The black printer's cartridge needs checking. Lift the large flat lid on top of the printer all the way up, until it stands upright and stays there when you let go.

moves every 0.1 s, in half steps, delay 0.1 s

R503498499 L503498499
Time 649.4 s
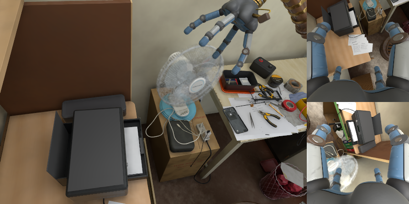C554 R559606386445574462434489574195t500390679i609500679m500609679r391500679e684611409 L517606208494575566583467545196t500610679i610500679m500390679r390500679e572627108

Rt500509504i495500502m500495502r505500502
Rt500544512i477502509m500477509r523501509 L504498502
R504500502t500583508i450504512m499450512r550502512 L504498502
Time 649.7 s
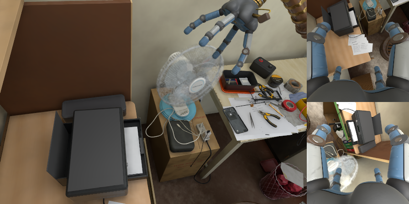C554 R559606386445574462434489574195t500392680i609500679m500609679r391500679e684611409 L517606208494575566583466545196t500610679i610500679m500390679r390500679e572627108

Rt500609488i439505510m499439510r561503510
Rt500594472i443504503m499443503r557503503
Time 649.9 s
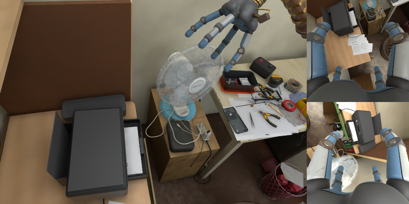C554 R559606386445574462434489574139t500432691i590502687m500590687r410501687e684611409 L517606208494575566583466545196t500610679i610500679m500390679r390500679e572627108

Rt500556474i466502499m500466499r534502499
Rt500521486i489500499m500489499r511501499
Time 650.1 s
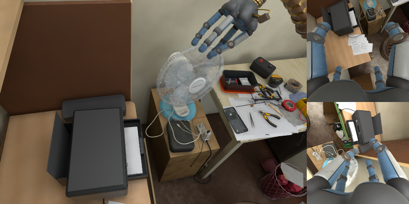C554 R559606386445574462434489574030t500503678i552505692m499552692r448503692e684611409 L517606208494575566583466545196t500610679i610500679m500390679r390500679e572627108

Rt500506495i499499499m500498499r502500499
Rt500495504i494498490m500494490r506499490
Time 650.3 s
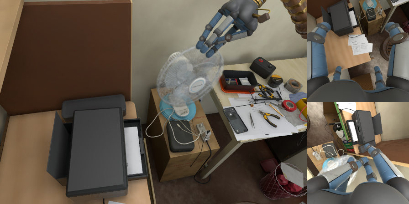C554 R559606386445574462434489574000t500524664i537505690m499537690r463504690e684611409 L517606208494575566583466545196t500610679i610500679m500390679r390500679e572627108

Rt500485511i490496469m501491469r509497469
Rt500479513i497496448m501497448r503497448
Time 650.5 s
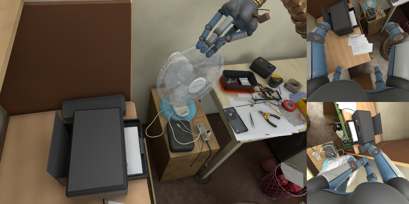C554 R559606386445574462434489574000t500524664i536505689m499536689r464503689e684611409 L517606208494575566583466545196t500610679i610500679m500390679r390500679e572627108

Rt500485509i505497454m501504453r495497454
Rm500500467r491499472
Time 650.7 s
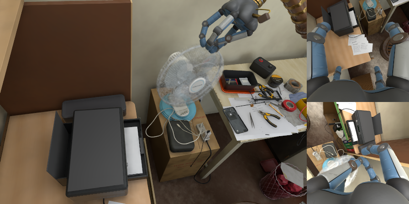C554 R559606386445574462434489574000t500513672i525502661m500530665r475501661e684611409 L517606208494575566583466545196t500610679i610500679m500390679r390500679e572627108

Rt500496502i506499494m500504490r494500494
Rt500495502i503500497m500504497r497500497
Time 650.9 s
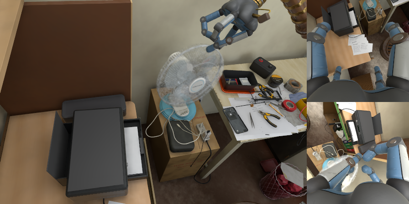C554 R559606386445574462434489574006t500505676i531500636m500531635r469500635e684611409 L517606208494575566583466545196t500610679i610500679m500390679r390500679e572627108

hold
R493508490504496502500i501500497
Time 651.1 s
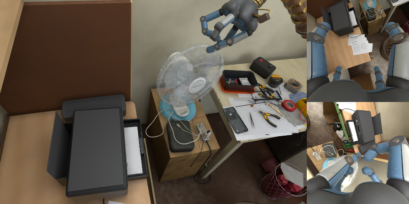C554 R559606386445574462434489574010t500503677i534500635m500532633r466500635e684611409 L517606208494575566583466545196t500610679i610500679m500390679r390500679e572627108

R480524476511492505500
R465540461518488508500
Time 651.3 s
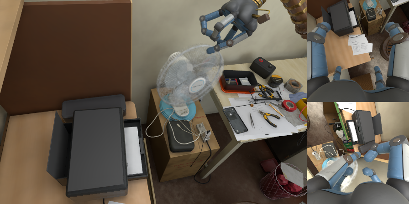C554 R558607386445575462433488573014t500501678i534500633m500534632r466500633e684612409 L517606208494575566583466545196t500610679i610500679m500390679r390500679e572627108

R453552447526482511500e466518492
R450560441527480512500e463518490
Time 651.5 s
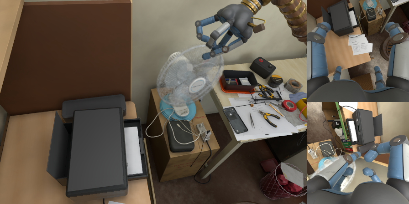C554 R554611382445576464430481569015t500500678i534500632m500535632r466500632e681614409 L517606208494575566583466545196t500610679i610500679m500390679r390500679e572627108

R449560443527482512500e464522488
R448560444527482512500e460522487
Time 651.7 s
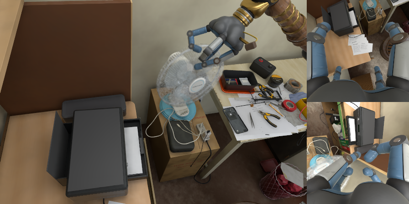C554 R549616377445577467426474562015t500500678i534500632m500535632r466500632e677616408 L517607208494575566583466545196t500610679i610500679m500390679r390500679e572627108

R448562444527480512500e456520485
R448564444527480512500e459522484
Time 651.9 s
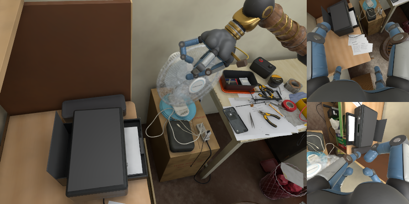C554 R541625369444578473423462551015t500500678i534500632m500535632r466500632e672618406 L517606208494575566583466545196t500610679i610500679m500390679r390500679e572627108

R449562447527480512500e455520483
R448564449527482512500e456522481
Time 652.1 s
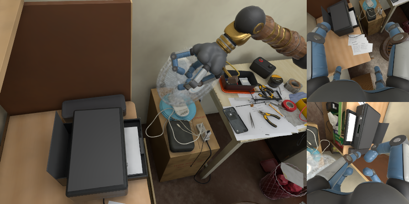C554 R535633363442578476421454540015t500500678i534500632m500535632r466500632e668620405 L517606208494575566583466545196t500610679i610500679m500390679r390500679e572627108

R447564451529482513500e454518480
R447564451529480513500e455518478
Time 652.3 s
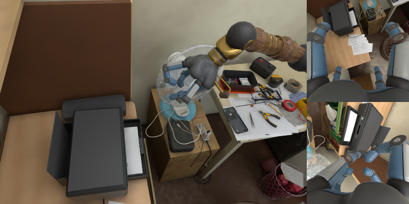C554 R528640357441578480420447529015t500500678i534500632m500535632r466500632e663622403 L517607208494575566583466545196t500610679i610500679m500390679r390500679e572627108

R447566452527480512500e454522475
R445568456527482514500e455522474
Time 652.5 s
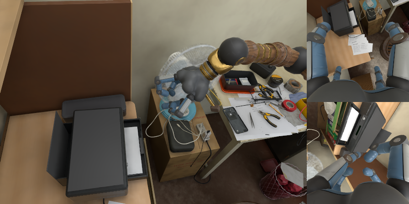C554 R522647352439578484421441516015t500500678i534500632m500535632r466500632e658624400 L517607208494575566583466545196t500610679i610500679m500390679r390500679e572627108

R445572461527482514500
R446572463522484510500
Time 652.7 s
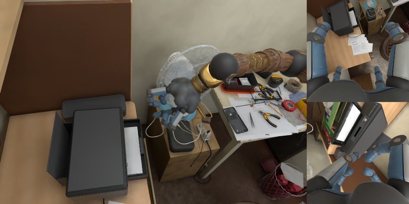C554 R515655347437576487423437504015t500500678i534500632m500535632r466500632e653626398 L517606208494575566583466545196t500610679i610500679m500390679r390500679e572627108

R445572467515492506500
R450566476507496505500e458528466
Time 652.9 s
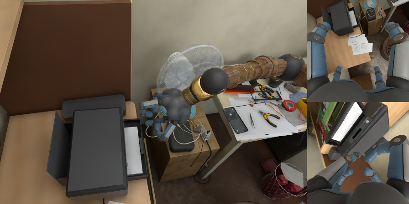C554 R509663343435575490425434493015t500500678i534500632m500535632r466500632e648629394 L517606208494575566583466545196t500610679i610500679m500390679r390500679e572627108

R461554485e468522473
R476534494
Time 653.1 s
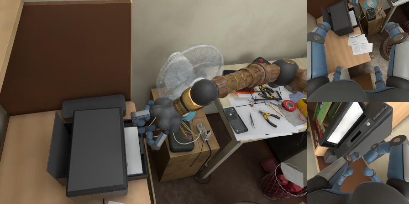C554 R502671340434575491426434489015t500500678i534500632m500535632r466500632e643632390 L517607208494575566583466545196t500610679i610500679m500390679r390500679e572627108

hold
R503500503
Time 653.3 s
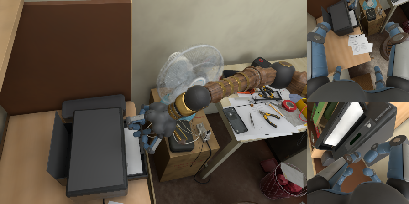C554 R499676339434575491426433489015t500500678i534500632m500535632r466500632e641634388 L517607208494575566583466545196t500610679i610500679m500390679r390500679e572627108

hold
hold
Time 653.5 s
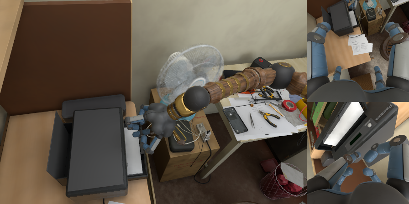C554 R499676339434574491426433490015t500500678i534500632m500535632r466500632e641634388 L517606208494575566583466545196t500610679i610500679m500390679r390500679e572627108

hold
hold
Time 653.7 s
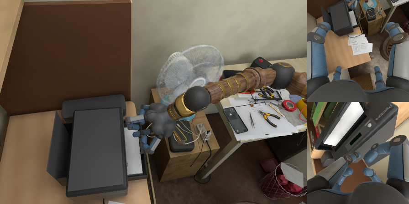C554 R499676339434574491427433490015t500500678i534500632m500535632r466500632e641634388 L517606208494575566583466545196t500610679i610500679m500390679r390500679e572627108

R504496502
hold
hold
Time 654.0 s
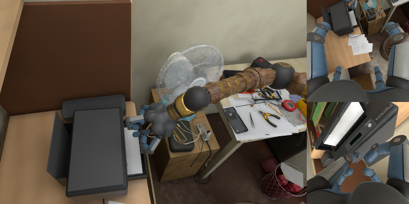C554 R499676339434574491426433490015t500500678i534500632m500535632r466500632e641634388 L517607208494575566583466545196t500610679i610500679m500390679r390500679e572627108

R502500501
R490514498499500502500
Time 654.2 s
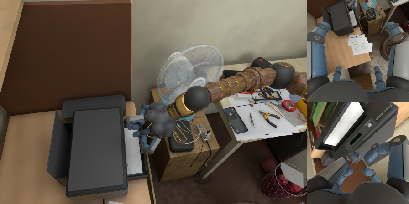C554 R499676339434574491427433490015t500500678i534500632m500535632r466500632e641634388 L517606208494575566583466545196t500610679i610500679m500390679r390500679e572627108

R478530495500500504500
R473536492500498504500
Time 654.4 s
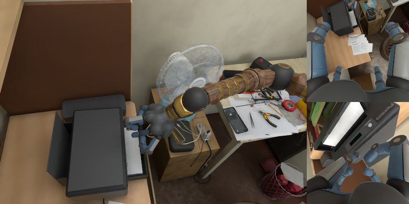C554 R497678339433574491427432490015t500500678i534500632m500535632r466500632e640635388 L517606208494575566583466545196t500610679i610500679m500390679r390500679e572627108

R471536492500498504500
R472530494499500506500e483516479
